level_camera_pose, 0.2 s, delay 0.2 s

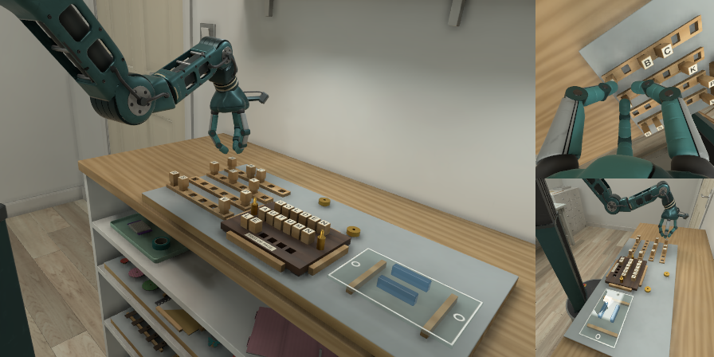R -71 305 958, 12 99 -12, -24 -9 -97, 24, tips 0 -21 153, 17 10 152, -18 10 153. Base. Camera 402, 2 37 93, 100 -6 0
R482576489512599488476491403024t500500500i500500500m500500500 B500500500

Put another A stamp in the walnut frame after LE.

R481580495512598488475492404025i501500500m499500500
